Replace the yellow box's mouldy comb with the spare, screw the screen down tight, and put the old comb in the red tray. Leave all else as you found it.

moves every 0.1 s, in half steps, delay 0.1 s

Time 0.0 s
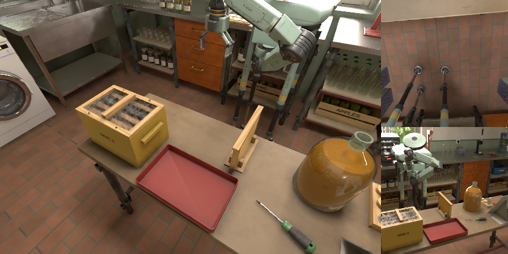C546 R525597459500600500420500561120e598579429

hold
R500496500
R500484500e500484500
R500466500e500466500
R500454500e500456500
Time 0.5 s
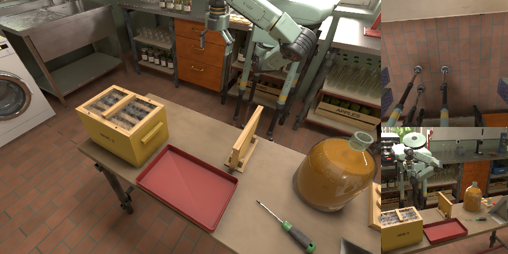C546 R525594459500600500420500561120e598578429

R500448500e498454502
R500450500e498454502
R500456502e500456502
R500460500e500460500
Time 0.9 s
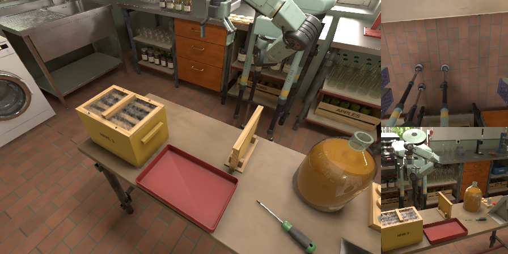C546 R525583459500600500420500561120e597568429

R500460500e500460500
R500464500e500462498
R500468500e502464496
R500478500e504470496
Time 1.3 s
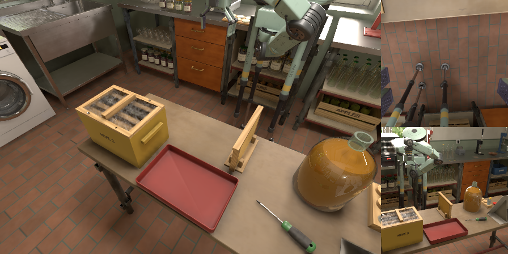C546 R525574459500600500420500561120e598559429

R500494500
hold
hold
hold
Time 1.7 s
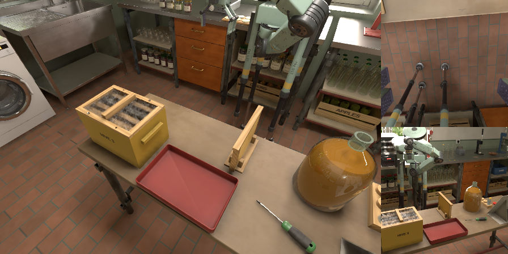C546 R525573459500600500420500561120e598555428

hold
R507502491
R517506481e524506494
R532512468e544510493
R547516455e560516492
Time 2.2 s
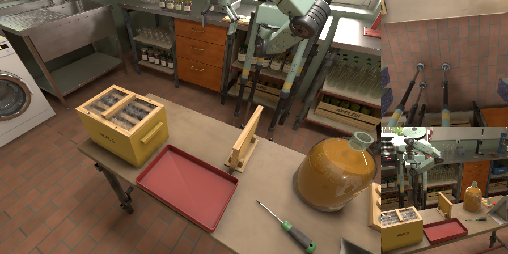C546 R526574457500600500420500561120e600556428

R560520440e574520493
R568522433e584522498
R570524431e584522504
R571524429e585522508
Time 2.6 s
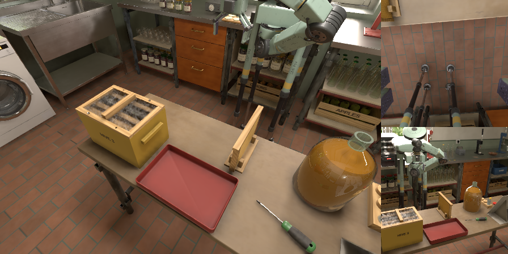C546 R539578444500600500420500561120e616560427

R569524429e577520513
R571524427e575522517
R571524429e570520521
R569524429e564520522
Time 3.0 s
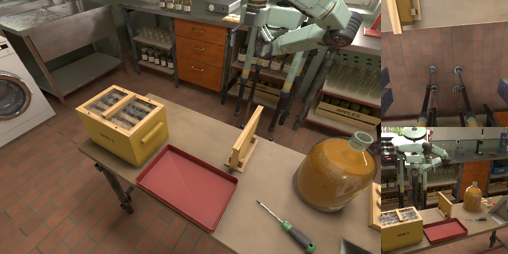C546 R555583429499600500421499561120e634566429

R571524429e558520522
R571524429e554520523
R571526429e547520521
R569524429e541518519
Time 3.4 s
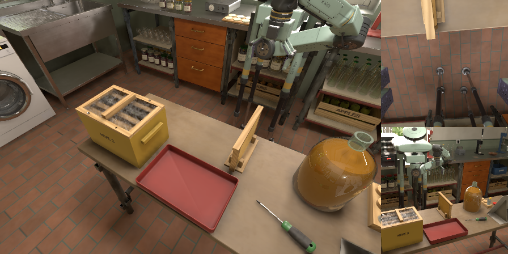C546 R570589413500600501421499561120e647571434

R562522436e531516516
R551518449e523514513
R536512464e514510507
R523508476e508504503
